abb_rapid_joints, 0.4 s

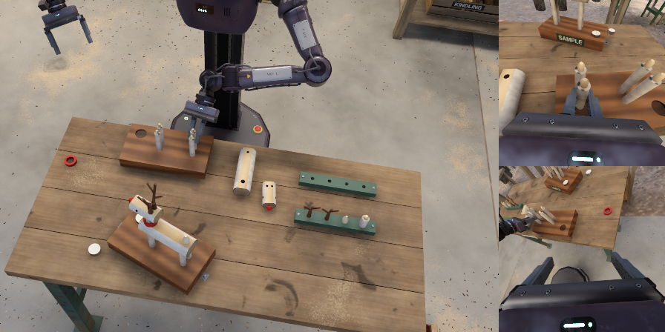R joints 67 134 -72 122 -46 43 -94, 318 -456 261, 52 44 -73, 32 -89 -31, 110. L joints 58 34 -90 115 -14 -71 -82, 516 -4 102, 79 -15 -59, -18 -98 0, 17. Torso joints 740. Base. Camera 1550 259 1547, -55 -3 -83, -15 99 6
T_ROB_R: MoveAbsJ [67.5,134.4,-71.7,121.8,-46.0,43.0,-93.5], vmax, fine, tool0;
T_ROB_R: g_MoveTo 110.0;
T_ROB_L: MoveAbsJ [57.9,34.3,-89.6,114.6,-14.4,-71.3,-82.0], vmax, fine, tool0;
T_ROB_L: g_MoveTo 17.5;
Set_torso [739.7];
Set_base [0.0,0.0,0.0];

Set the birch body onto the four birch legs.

T_ROB_R: MoveAbsJ [67.5,134.5,-71.7,121.9,-46.0,43.1,-93.5], vmax, fine, tool0;
T_ROB_L: MoveAbsJ [57.9,34.3,-89.7,114.5,-14.3,-71.2,-82.0], vmax, fine, tool0;
T_ROB_L: g_MoveTo 35.5;
Set_base [0.1,0.0,0.0];
